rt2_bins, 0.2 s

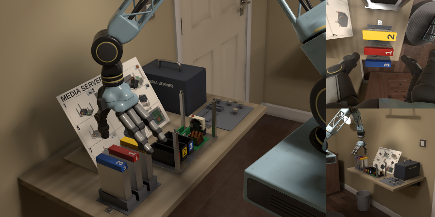R 608 218 207, -2 0 -100, -98 -18 2, 117, tips 0 -71 176, 30 125 157, 0 69 179, -30 123 159. Base. Camera -202 776 796, 66 -59 -46, -70 -71 -8

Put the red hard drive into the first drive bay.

0 128 129 125 129 127 130 59 128 128 128 128 128 128 128 128 128 128 128 128 128 128 128
